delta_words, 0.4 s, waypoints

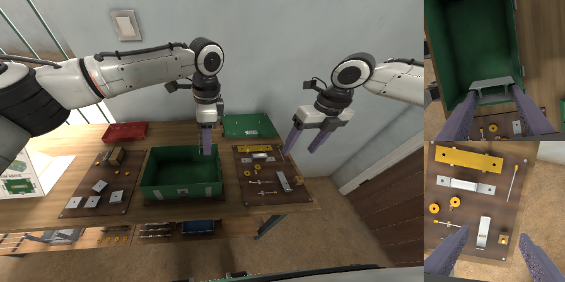R 300 370 317, 0 100 0, 99 0 10, 84. L -17 346 325, -1 100 0, -6 0 100, 59. Base. Head -6 46. Camera 1321, 0 72 70, 100 0 0

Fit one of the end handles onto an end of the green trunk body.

R right 0 L right 79 down 45 near 19 tipright 1 close 10
